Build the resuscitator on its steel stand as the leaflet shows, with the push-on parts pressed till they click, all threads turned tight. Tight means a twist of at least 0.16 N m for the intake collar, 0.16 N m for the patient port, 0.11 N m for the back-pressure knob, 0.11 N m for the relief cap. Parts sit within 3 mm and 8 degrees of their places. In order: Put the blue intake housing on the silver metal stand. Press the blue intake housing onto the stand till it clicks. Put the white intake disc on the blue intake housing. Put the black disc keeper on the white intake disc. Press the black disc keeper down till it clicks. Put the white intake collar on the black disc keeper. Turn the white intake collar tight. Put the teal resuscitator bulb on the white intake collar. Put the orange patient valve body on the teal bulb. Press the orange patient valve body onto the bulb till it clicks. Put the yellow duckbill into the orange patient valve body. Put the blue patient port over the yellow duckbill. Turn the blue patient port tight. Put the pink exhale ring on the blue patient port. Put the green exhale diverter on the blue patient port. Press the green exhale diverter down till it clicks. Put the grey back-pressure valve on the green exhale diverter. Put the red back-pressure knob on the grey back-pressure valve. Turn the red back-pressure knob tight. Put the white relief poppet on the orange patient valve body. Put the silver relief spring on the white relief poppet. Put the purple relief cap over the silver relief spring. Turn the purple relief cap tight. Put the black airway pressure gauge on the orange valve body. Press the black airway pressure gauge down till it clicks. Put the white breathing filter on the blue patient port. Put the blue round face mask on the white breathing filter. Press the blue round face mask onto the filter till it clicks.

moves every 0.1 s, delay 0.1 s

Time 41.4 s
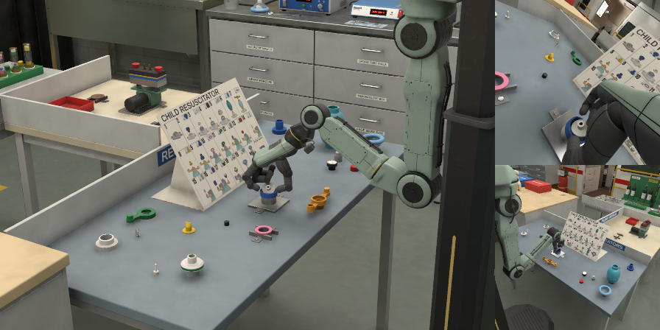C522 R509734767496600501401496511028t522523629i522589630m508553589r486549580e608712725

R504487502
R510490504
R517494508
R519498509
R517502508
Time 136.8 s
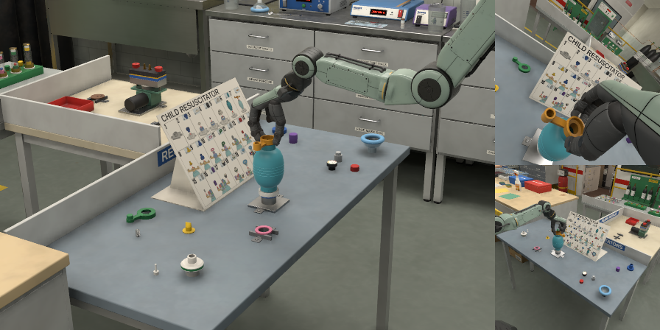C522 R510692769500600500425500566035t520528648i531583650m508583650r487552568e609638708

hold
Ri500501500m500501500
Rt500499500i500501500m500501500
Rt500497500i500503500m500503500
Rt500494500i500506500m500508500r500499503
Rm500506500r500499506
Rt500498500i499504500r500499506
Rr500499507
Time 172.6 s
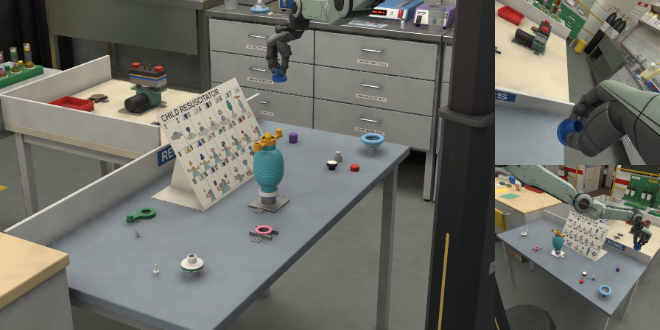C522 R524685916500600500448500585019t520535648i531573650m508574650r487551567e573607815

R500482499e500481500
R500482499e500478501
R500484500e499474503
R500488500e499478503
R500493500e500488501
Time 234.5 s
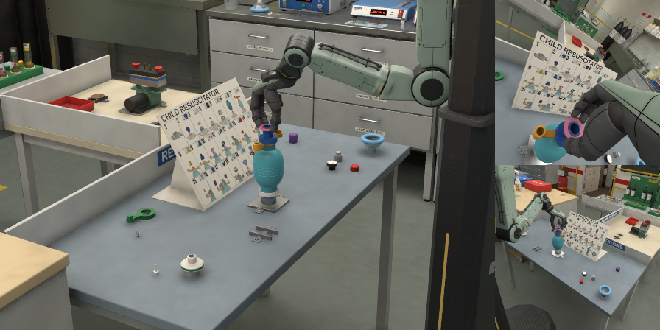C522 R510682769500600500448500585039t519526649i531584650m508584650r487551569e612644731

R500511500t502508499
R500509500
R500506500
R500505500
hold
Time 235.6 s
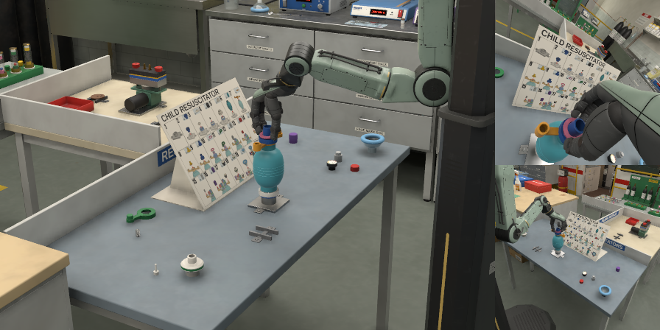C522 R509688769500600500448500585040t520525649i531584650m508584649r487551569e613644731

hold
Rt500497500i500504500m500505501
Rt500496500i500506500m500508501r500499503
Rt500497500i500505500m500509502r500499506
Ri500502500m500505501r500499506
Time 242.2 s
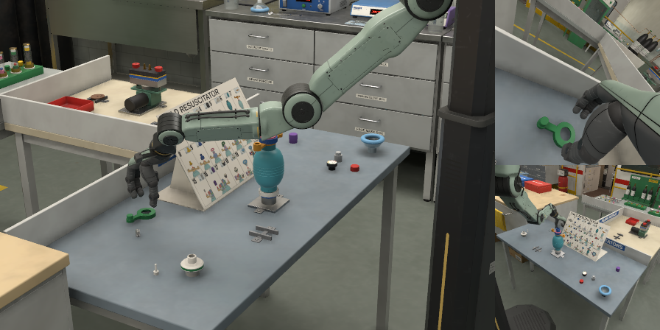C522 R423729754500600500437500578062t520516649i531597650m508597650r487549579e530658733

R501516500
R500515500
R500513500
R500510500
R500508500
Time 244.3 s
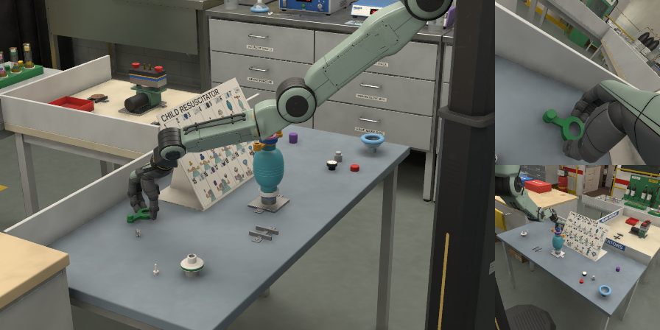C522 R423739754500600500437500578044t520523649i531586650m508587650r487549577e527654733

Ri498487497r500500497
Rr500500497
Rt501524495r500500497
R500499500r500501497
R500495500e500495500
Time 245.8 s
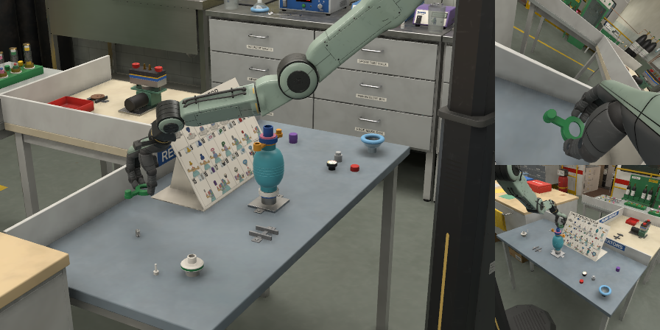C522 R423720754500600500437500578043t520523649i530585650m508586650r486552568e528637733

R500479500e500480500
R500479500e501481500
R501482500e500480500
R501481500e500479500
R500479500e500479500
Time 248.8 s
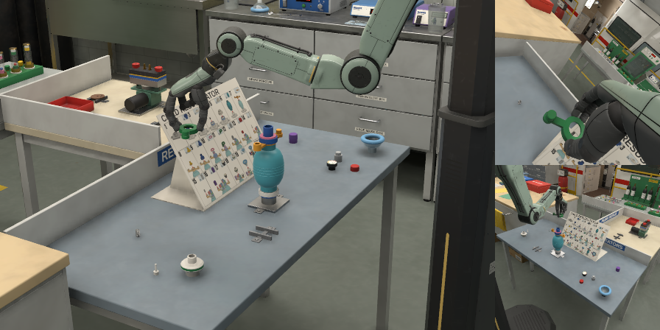C522 R457678760499600501402499518039t519526648i530584650m508585650r486552568e569638740

R534495506500476499500t502513497i500492499m500492499
R535495507500475499500i500495500m500495500
R532497506499477499500t499485506i502507503m501505504r501496512
R518499504499487499500t499487505i501505502m501504503
Rt499492505i501501502m501500503
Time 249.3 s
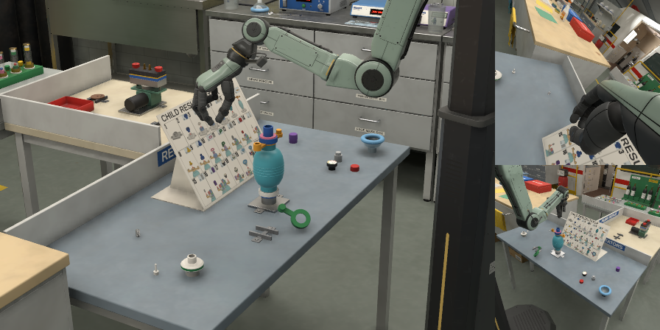C522 R475676763499600500403499475013t520542646i530574649m508574648r486549573e579641743

Rt500503501
R500500500500500500500t500505500i500496500m500495500
Rt500507500i500495500m500494500
Ri500495500m500494500
R500500500t500504500i500495500m500495500
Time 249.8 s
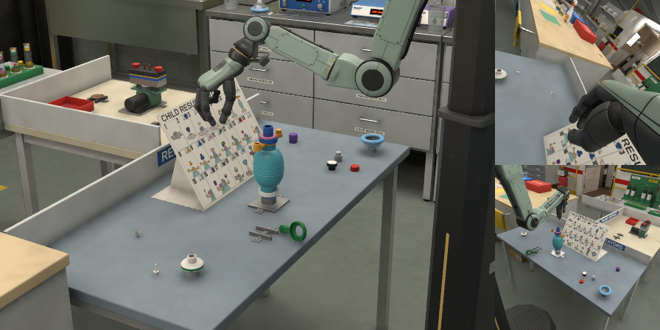C522 R475675763499600500404499474008t519543649i531570650m508569650r487548580e580641743

Rt500505500i500494500m500494500
Rt500505500i500495500m500495500
Rt500505500i500495500
Rt501507498i499496499m499496498r500500499
Rt501513496i499493498m499494497r500500497
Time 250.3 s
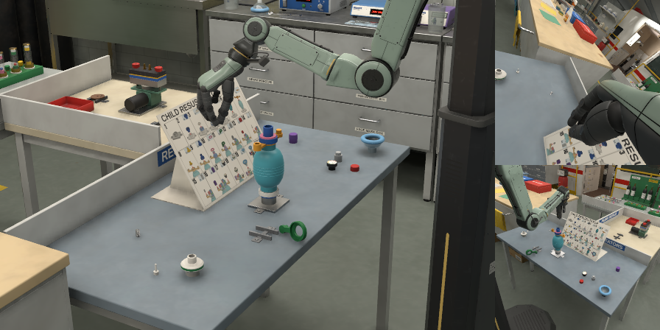C522 R475676762499600500404499474000t520549649i531563650m509563650r487548579e580641743

Rt501513495i498493497m499493496r500500496
Rt501511496i499494498m500495497
Rt500503499i499498499m500498499r500500496
Rt500502500m500499500
Rr500501497
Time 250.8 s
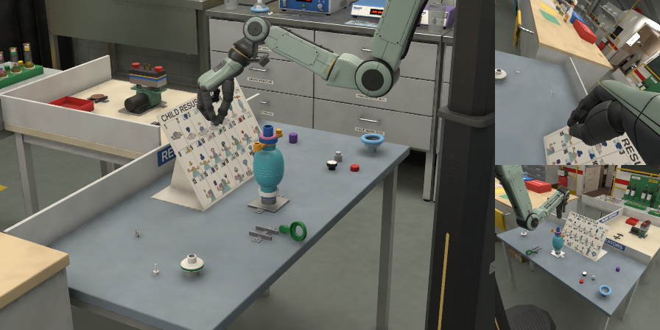C522 R475676763499600500404499474000t520551648i531562650m508561649r487548574e580641743

Rr500501499
Rt500502499i500499500m500499499r500501501
Rr500500503
Rr500500504
Ri500498499
Rt500503499r500500501
hold
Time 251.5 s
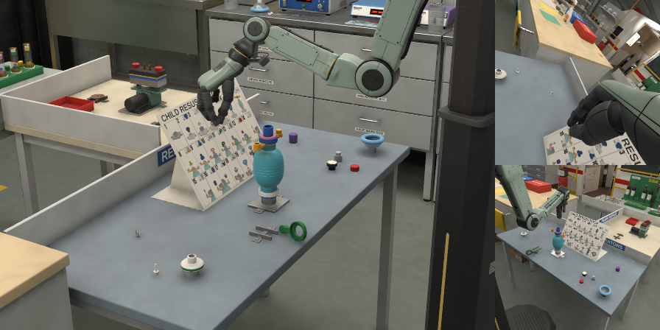C522 R475676763499600500404499474000t519550649i531562650m508562650r487549576e580641743

Rm500498499r500500499
Rt500503499r500500498
Ri499498499
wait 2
Rt500504499r500500499
R500496500
R500488500
R500485500r500501499
R500491500t500503499
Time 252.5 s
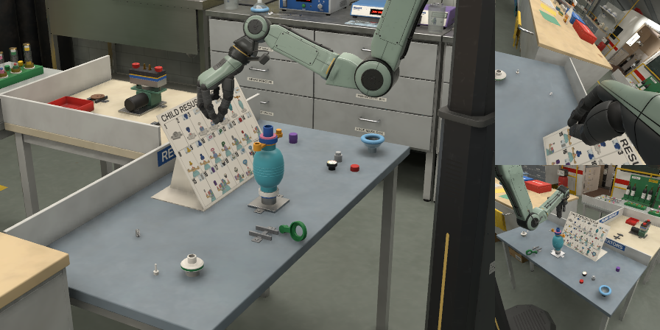C522 R475673763499600500404499474000t520550649i531562650m509562650r487549574e579641743

hold
Rr500500501
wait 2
Rt500502499i500500501
Rt499490502i502515504m499495496
Rt499469504i500533504m498484473r500499501
Rt497453502i494548501m499486453r500499504
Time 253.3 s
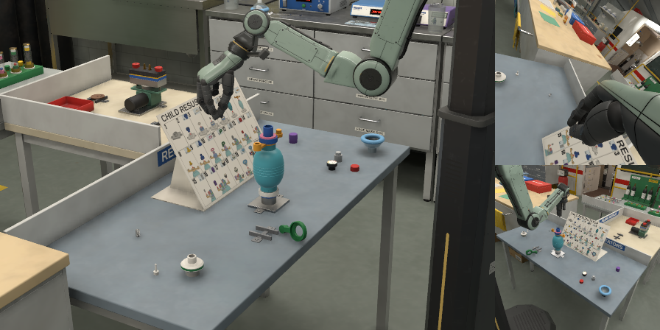C522 R475671763499600500404499474000t520549649i531565651m508561649r487550574e579641743

Rt501456499i491544497m500495452r500499505
Rt502468496i493530495m501506467r500499505
Rt502479496i493516495
Rm501503494r500500501
hold
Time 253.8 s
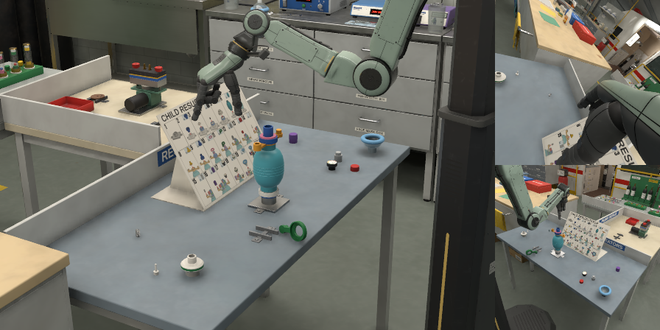C522 R475671763499600500404499474076t520491649i522620650m507552591r487548580e579641743

Rt500498499
R500500501
R498500502t500499500 B498500500
R496500504 B495500500
R496500505 B493500500
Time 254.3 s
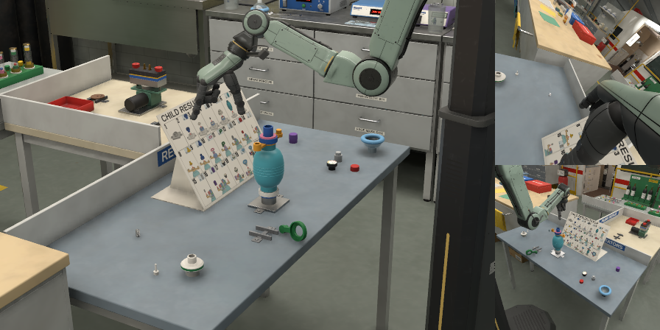C522 R475671763499600500404499474080t520487647i520621650m508553590r487548580e578641743

R495499506 B491500500
R492499508 B489500500
R491500509 B487500500
R491500510 B486500500
R490499511 B485500500
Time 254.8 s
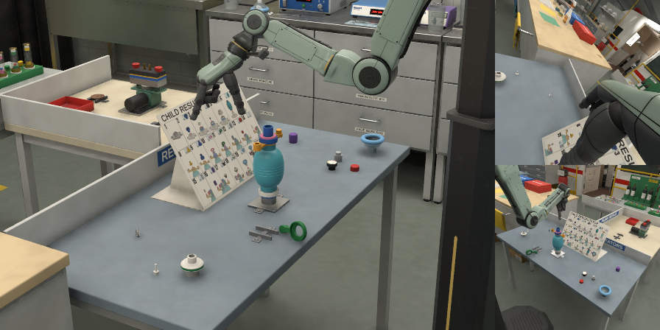C522 R475671763499600500404499474081t520487647i520621650m508553590r487548580e578639742

R490499511 B485500500
R490500511 B485500500
R490500511 B486500500
R490500510 B487500500
R491499509 B488500500
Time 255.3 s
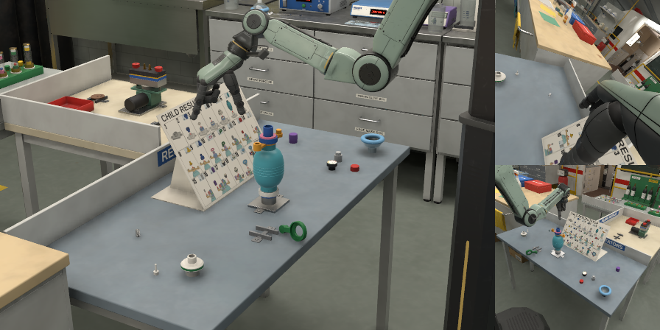C522 R475671763499600500404499474081t520487647i520621650m508553590r487548580e578637740

R493500507 B489500500
R495500506 B491500500
R497500505 B494500500
R497500504 B496500500
hold
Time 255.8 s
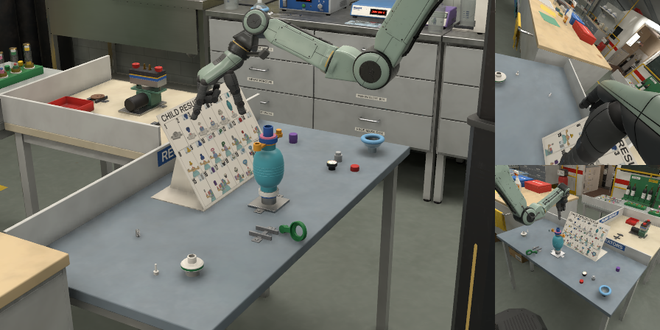C522 R475671763499600500404499474081t520487647i520621650m508553590r487548580e578635738

hold
hold
hold
hold
hold
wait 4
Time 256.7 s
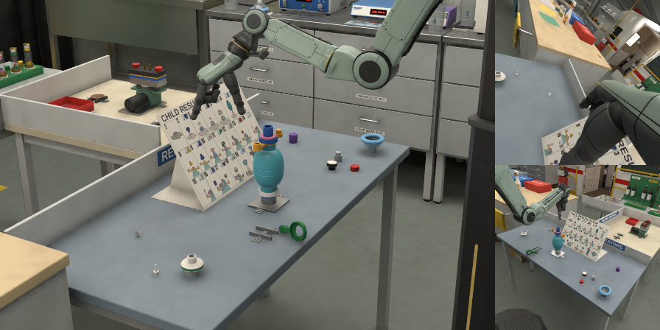C522 R475671763499600500404499474081t520487647i520621650m508553590r487548580e578634738

R499499490499501500500t500507501i500498500
R499499480497504501500t500511501i500495500
R501503470495509502500t500513501i500492500
R504508463492513503500t500512500i500494499
R507511464490516505500t500511500
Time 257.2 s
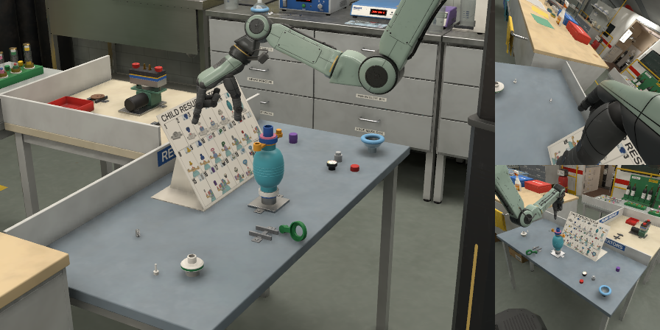C522 R474672753497600495401496483064t520499649i520612652m508553590r487548580e581636734

R510512467489518506500t499511500i499496499
R512513470489518507500t499511500i499494499
R513515473490518508500t500504500i500491500
R515516475490518509500t500503500i500496500
R517515476491518509500t500502500i500495500
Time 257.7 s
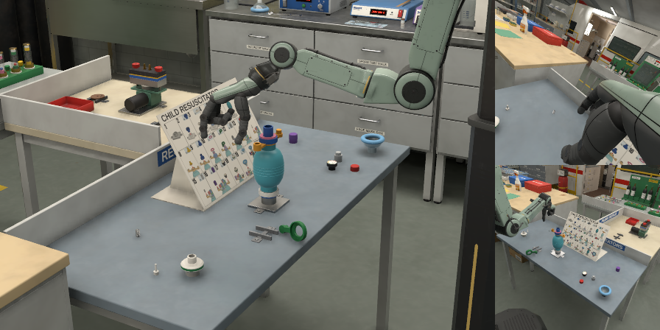C522 R480679735480596479403484519045t519513649i520602650m508553590r487548580e601643723

R518515478492517509500t500502500i500498500
R517515481493516509500t501509500i501490500m500500498r500500498
R516514484494514508500t500501500i500498500m499500500r499500500
R515512486495512507500t500506500i500494500m500500499r500500499
R513511488496510506500t500496500i500503500m500500501r500500501
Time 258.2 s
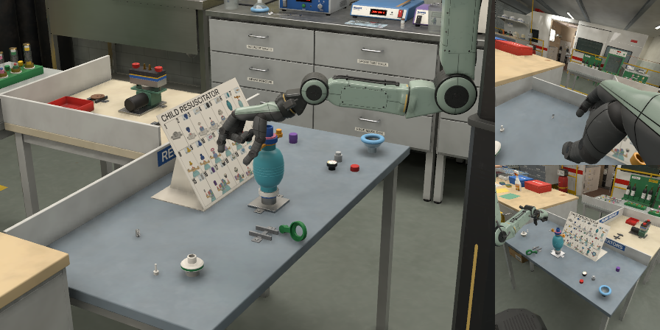C522 R488686724458587476417474549037t520518649i520595650m508553589r486548579e623645717

R512510490497509505500t500497500i500502500
R511510491498508505500
R511509492498507505500
R511509493498506504500
R511508493498506503500
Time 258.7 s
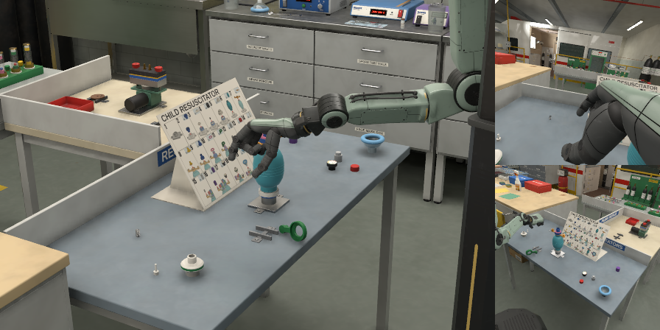C522 R494691719446582480429468563041t520515649i520597650m508553589r487548580e633644719

R512509493498506503500
R512509494498506504500
R514510493499506504500
R517513493499506504500
R525518492499504503500
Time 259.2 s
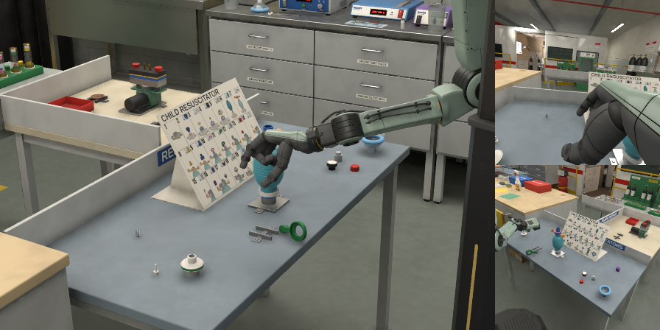C522 R501696715438577484439466571041t520515649i520597650m508553589r487548580e638643722

R534524491
R540527493
R542528497
R542529501
R540529505
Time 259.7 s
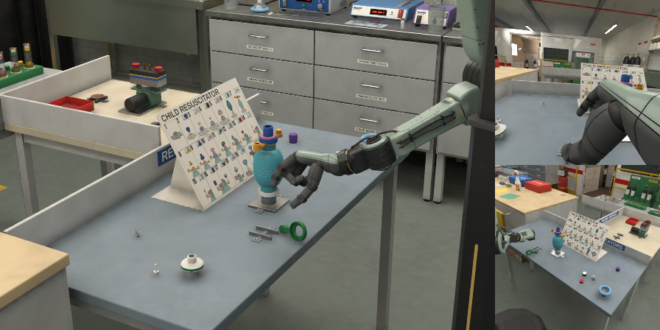C522 R521710712436576486441465573041t520515649i520597650m508553589r487548580e647640730

R535528507
R529527508
R518525506
R509522504
R503512501
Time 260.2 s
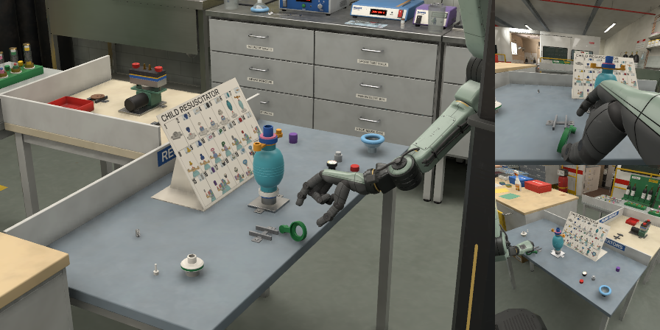C522 R537725716436576485441465573041t520515649i520597650m508553589r487548580e650638736

R500504500
hold
hold
R494508499
R488516498
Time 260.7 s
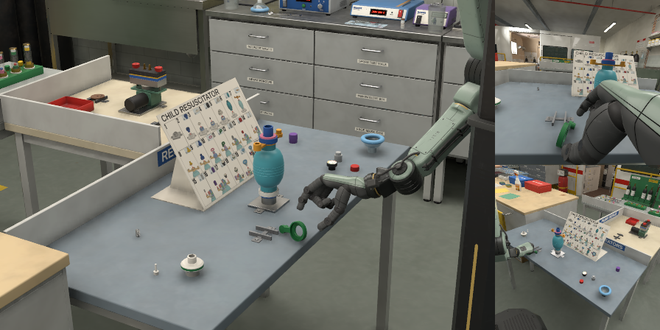C522 R537727716437576485441465573041t520515649i520597650m508553589r487548580e649639735

R486516497
R489513498
R492510498
R494508499
R495506500
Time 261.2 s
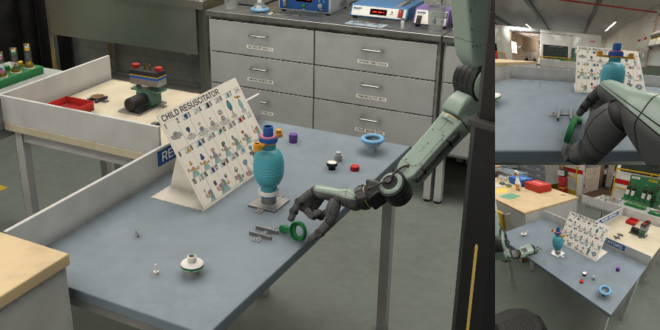C522 R531735714436576485441465573041t520515649i520597650m508553589r487548580e641642729

R496504499
hold
hold
hold
Rt500502500i500498500
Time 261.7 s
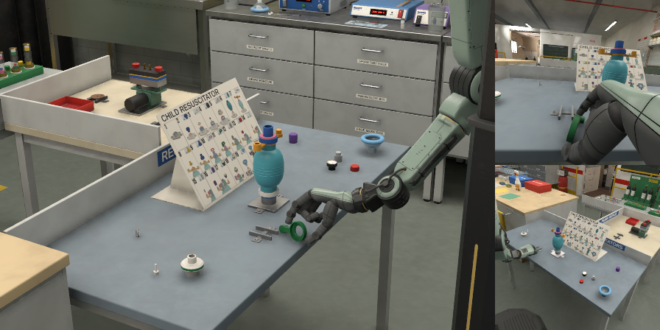C522 R529736714437576485441465573041t520515649i520597650m508553589r487548580e638642727

Rt500505500i500495500
hold
Rt500505500i500495500
Rt500504500i500495500
Rt500504500i500495500
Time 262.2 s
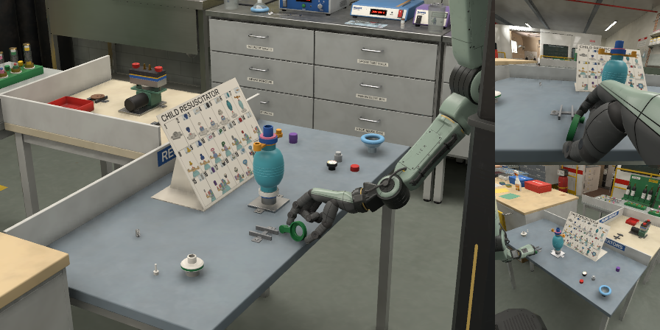C522 R529736714437576485441465573033t520520649i520592650m508553589r487548580e638642727

Rt500504500i500495500
Rt500503499
Rt501508499i501491499m500500497r500500497
Rt501514498i501485497m500500496r500500496
Rt501515498
Rt501517498i502484497m500500496r500500496
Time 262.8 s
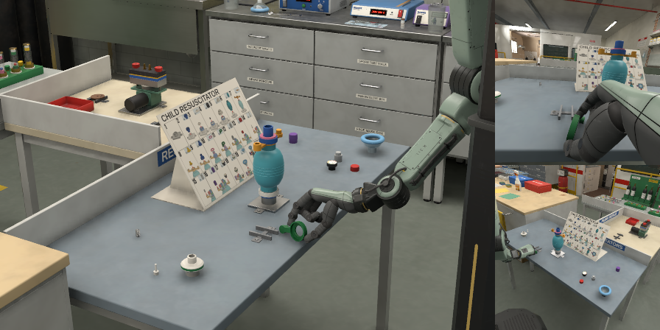C522 R529736714437576485441465573029t519522649i520589650m508553587r487548577e638642727

Rt501517497m500500496
Rm500500496r500500497
Ri502484497m500500496r500501497
R500499500
R500491500t501516497m500500496r500501497
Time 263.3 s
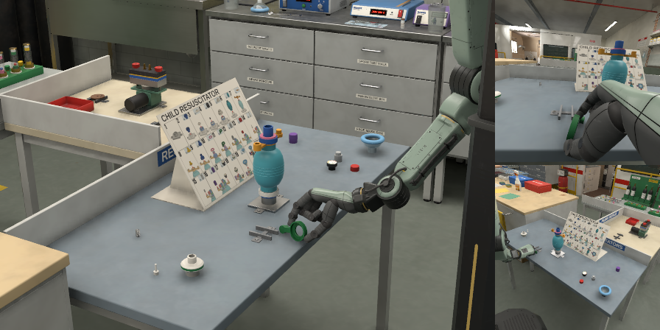C522 R529736714437576485441465573028t519523649i520588650m508553581r487549572e638642727

R500484501
R501484505502500497500m500501497r500501497
R503486510504500494500
R503490511505500492500
R502495511506499491500r500502499
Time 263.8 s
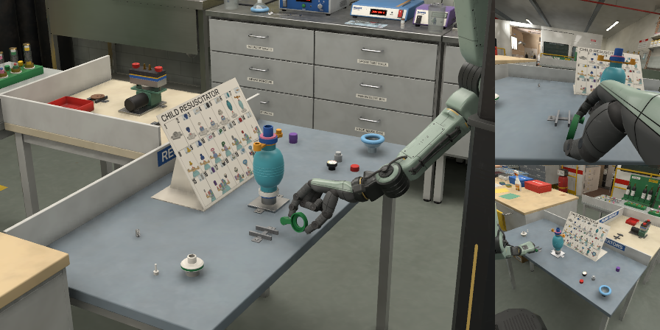C522 R530729717442580488439466571029t519523649i520588650m508554576r487550568e647640729

R501497510507499490500
R501497509508499489500
R502497509508499489500
R502498509509499488500
R502499510510498486500
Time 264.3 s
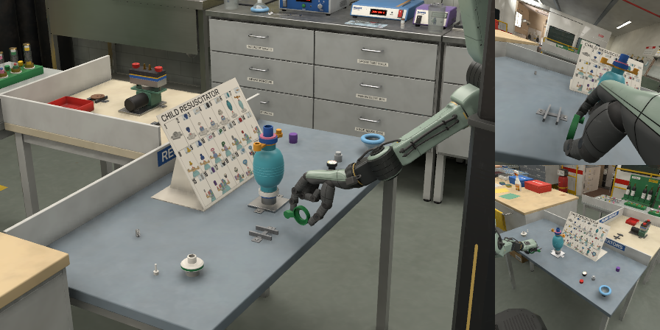C522 R532728722457590498432469566029t519523649i520588650m508554576r487552567e649640727

R501499510512498484500
R501499511514498483500
R501499512515498481500
R501499512516498480500
R501500512517498481500
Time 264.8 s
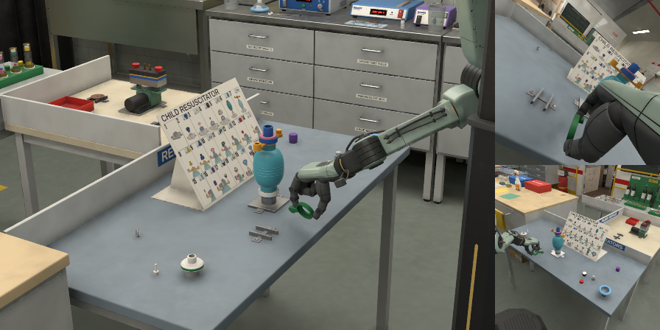C522 R534728730486597519421478558029t519523649i520588650m508554576r487552567e643641725

R502501512518498481500
R502502512519498481500
R502502513519498482500
R503503514519498483500
R504504516519498483500
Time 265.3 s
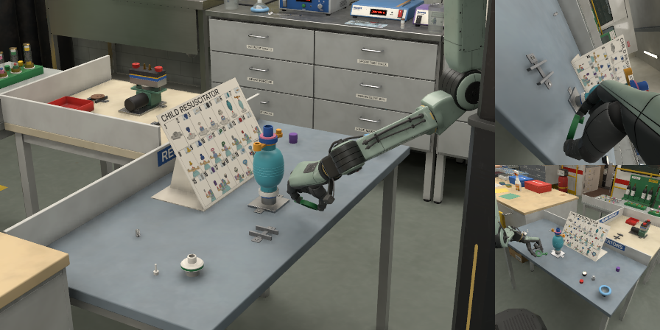C522 R537728738518584551413489549029t519523649i520588650m508554576r487552567e629644722

R505504518519498483500
R508504525515498487500
R511504534511499491500
R515505542506500495500
R515506544502499499500
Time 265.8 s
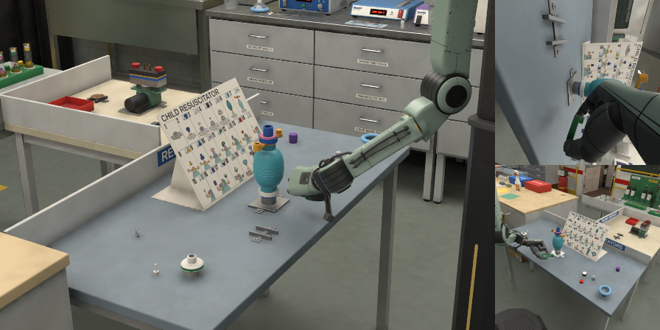C522 R541729752536557574410499544029t519523649i520588650m508554576r487552567e618645718

R514509540
R511511531
R506514517
R502515505
R500509500500500501500
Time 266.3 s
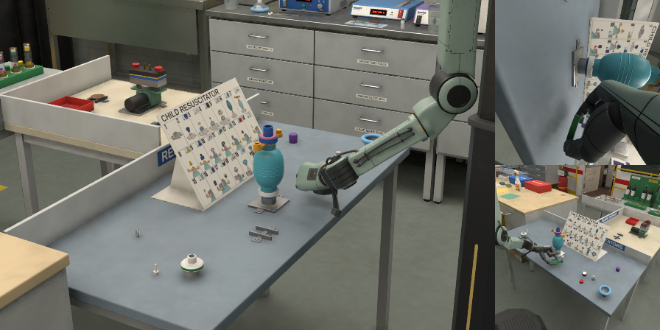C522 R548735770536556575410500544029t519523649i520588650m508554576r487552567e622645718

R500503500
hold
hold
R500504500
R500508500
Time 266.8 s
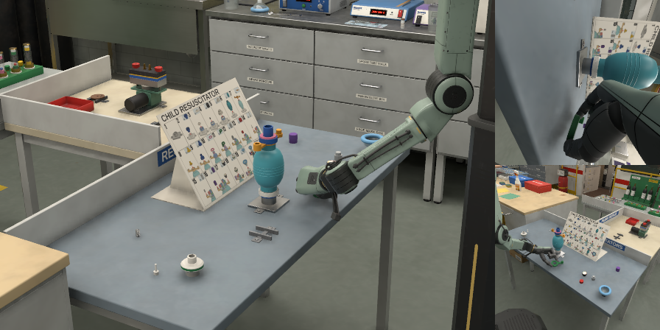C522 R548737771536556575410499544029t519523649i520588650m508554576r487552567e620645718

R500507500
R500505500t501512498i502488498
Rt500504500i500496500
Rt500499500i500501500
hold
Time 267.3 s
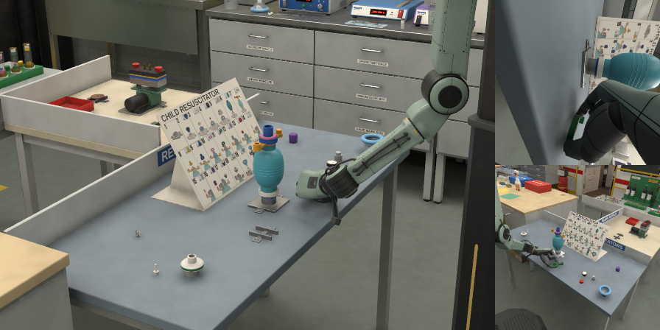C522 R548740771536556575410499544030t519522649i520589650m508554576r487552567e617645718

Rt500499500i500501500
hold
Rt500497500i500503500
Rt500494500i500507500m500499504r500498503
Rt500494500m500499508r500497507
Rm500498509r500497508
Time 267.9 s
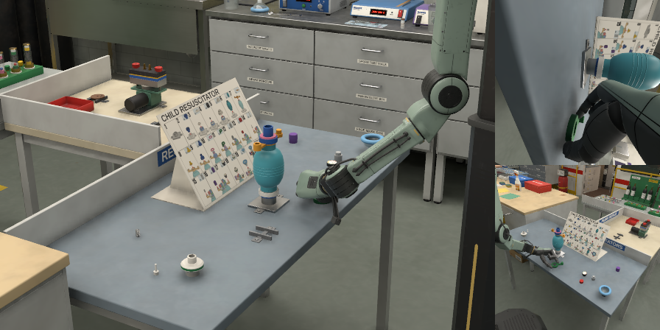C522 R548740771536556575410499544036t519518649i520593650m508553577r487552568e618645718

Rm500500507r500498508
Rm500500505r500499506
Rm500501504
hold
hold
